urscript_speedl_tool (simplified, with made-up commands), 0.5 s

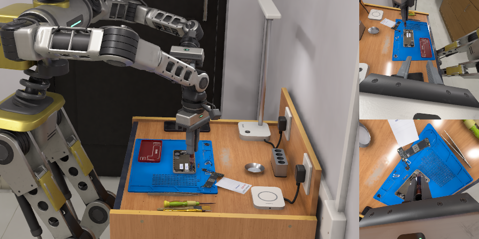R 57 740 1567, 0 100 0, -56 0 -83, 11. L 22 640 1889, -19 60 -78, -97 0 24, 40. Base. Camera 825, 1 38 92, 100 -3 0

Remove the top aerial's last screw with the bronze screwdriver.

right: speedl(in_tool([0.000, 0.001, 0.001, 0.00, 0.00, 2.04]), a=5)
right: rq_move(255)
left: speedl(in_tool([0.000, 0.000, 0.000, 0.00, 0.00, 0.00]), a=5)
left: rq_move(163)
set_base([0.000, 0.000, 0.000])
